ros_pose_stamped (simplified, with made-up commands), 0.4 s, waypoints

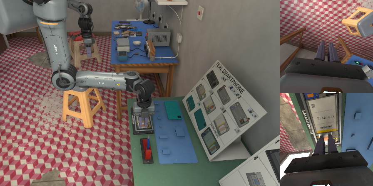R 212 -529 25, 0 0 -100, 67 -75 0, 14. L 455 70 137, -1 0 -100, 62 79 -1, 15. Base. Camera -405 -905 721, 68 44 -58, 56 -83 3
right_pose: {position: {x: 0.2118, y: -0.5293, z: 0.0252}, orientation: {x: 0.934, y: 0.357, z: -0.002, w: 0.002}}
right_gripper: {position: 0.0144}
left_pose: {position: {x: 0.4553, y: 0.0700, z: 0.1366}, orientation: {x: -0.326, y: -0.945, z: 0.002, w: 0.003}}
left_gripper: {position: 0.0147}
base: {forward: 0.0000, left: 0.0000, turn_left: 0.000}

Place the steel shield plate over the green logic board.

right_pose: {position: {x: 0.2126, y: -0.5468, z: 0.0416}, orientation: {x: 0.920, y: 0.391, z: -0.001, w: 0.014}}
right_gripper: {position: 0.0146}
left_pose: {position: {x: 0.4551, y: 0.0704, z: 0.1365}, orientation: {x: -0.326, y: -0.945, z: 0.002, w: 0.003}}
